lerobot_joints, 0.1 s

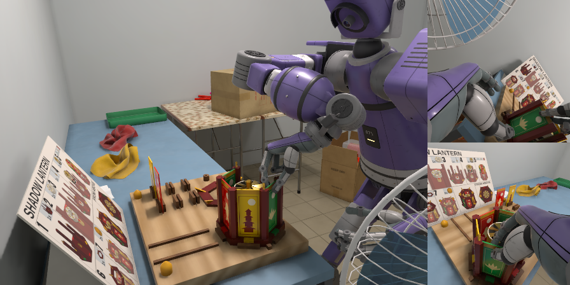R joints 123 -9 -103 104 -115 114 -2, 436 97 160, 42 15 -90, 48 -87 8, 2, tips 15 38 124, 24 56 125, 7 55 126, -11 43 55. L joints -22 13 26 134 100 -28 18, 340 229 113, 56 -82 -7, -81 -57 11, 70, tips 15 -4 124, 21 -89 126, 4 -89 125, -12 -90 122. Torso joints 422. Base. Camera 777 644 486, -33 -89 -32, -93 37 -5
{"right_j1.pos": 123.3, "right_j2.pos": -8.7, "right_j3.pos": -102.8, "right_j4.pos": 104.4, "right_j5.pos": -115.1, "right_j6.pos": 114.4, "right_j7.pos": -1.7, "right_grip.pos": 2, "right_thumb_x.pos": 15.0, "right_thumb_y.pos": 38.3, "right_thumb_z.pos": 124.5, "right_index_x.pos": 23.6, "right_index_y.pos": 55.5, "right_index_z.pos": 125.0, "right_middle_x.pos": 6.9, "right_middle_y.pos": 54.9, "right_middle_z.pos": 125.8, "right_ring_x.pos": -10.8, "right_ring_y.pos": 43.2, "right_ring_z.pos": 55.4, "left_j1.pos": -21.5, "left_j2.pos": 13.0, "left_j3.pos": 25.6, "left_j4.pos": 134.3, "left_j5.pos": 99.8, "left_j6.pos": -27.8, "left_j7.pos": 18.4, "left_grip.pos": 73, "left_thumb_x.pos": 14.9, "left_thumb_y.pos": -4.5, "left_thumb_z.pos": 124.3, "left_index_x.pos": 21.0, "left_index_y.pos": -89.4, "left_index_z.pos": 125.6, "left_middle_x.pos": 4.1, "left_middle_y.pos": -89.2, "left_middle_z.pos": 125.4, "left_ring_x.pos": -12.4, "left_ring_y.pos": -90.3, "left_ring_z.pos": 121.6, "t1.pos": 422.4, "forward.pos": 0.0, "left.pos": 0.0, "turn_left.pos": 0.0}

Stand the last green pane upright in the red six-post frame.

{"right_j1.pos": 123.3, "right_j2.pos": -8.6, "right_j3.pos": -102.8, "right_j4.pos": 104.4, "right_j5.pos": -115.1, "right_j6.pos": 114.4, "right_j7.pos": -1.7, "right_grip.pos": 8, "right_thumb_x.pos": 15.0, "right_thumb_y.pos": 34.4, "right_thumb_z.pos": 124.0, "right_index_x.pos": 23.7, "right_index_y.pos": 59.0, "right_index_z.pos": 125.0, "right_middle_x.pos": 6.9, "right_middle_y.pos": 59.4, "right_middle_z.pos": 125.3, "right_ring_x.pos": -10.8, "right_ring_y.pos": 42.7, "right_ring_z.pos": 56.4, "left_j1.pos": -21.5, "left_j2.pos": 13.0, "left_j3.pos": 25.6, "left_j4.pos": 134.3, "left_j5.pos": 99.8, "left_j6.pos": -27.8, "left_j7.pos": 18.4, "left_grip.pos": 73, "left_thumb_x.pos": 15.2, "left_thumb_y.pos": -4.7, "left_thumb_z.pos": 123.9, "left_index_x.pos": 21.0, "left_index_y.pos": -88.8, "left_index_z.pos": 125.6, "left_middle_x.pos": 4.1, "left_middle_y.pos": -89.2, "left_middle_z.pos": 125.2, "left_ring_x.pos": -12.5, "left_ring_y.pos": -90.2, "left_ring_z.pos": 121.6, "t1.pos": 422.4, "forward.pos": 0.1, "left.pos": 0.0, "turn_left.pos": 0.0}
